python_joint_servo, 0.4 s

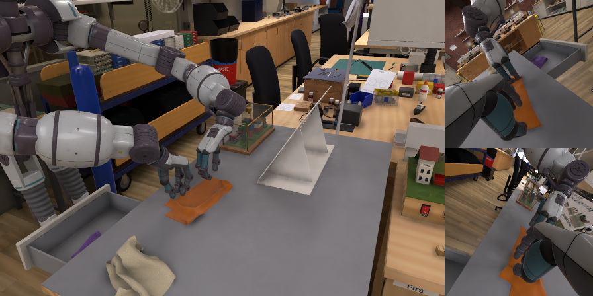R joints 77 36 -91 80 103 -46 -47, 709 -66 899, 0 0 -100, 20 98 0, 10, tips 20 43 153, 31 73 155, 5 72 155. L joints 72 29 -76 62 106 -67 -74, 754 92 902, 0 0 -100, 11 99 0, 40, tips 21 -28 153, 30 -88 155, 6 -88 154. Torso joints 568. Base. Camera 1278 -838 1506, -41 80 -44, 90 44 -3
right.servo_j([1.347, 0.632, -1.588, 1.401, 1.799, -0.799, -0.814])
right.gripper.move(0.010)
right.move_thumb(0.020, 0.043, 0.153)
right.move_index(0.031, 0.073, 0.155)
right.move_middle(0.005, 0.072, 0.155)
left.servo_j([1.256, 0.499, -1.331, 1.087, 1.847, -1.174, -1.284])
left.gripper.move(0.040)
left.move_thumb(0.021, -0.028, 0.153)
left.move_index(0.030, -0.088, 0.155)
left.move_middle(0.006, -0.088, 0.154)
torso.move(0.568)
base.move(0.000, 0.000, 0.000)

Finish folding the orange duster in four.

right.servo_j([1.342, 0.640, -1.588, 1.410, 1.795, -0.795, -0.813])
right.gripper.move(0.034)
right.move_thumb(0.021, 0.030, 0.153)
right.move_index(0.030, 0.086, 0.155)
right.move_middle(0.006, 0.086, 0.155)
left.gripper.move(0.039)
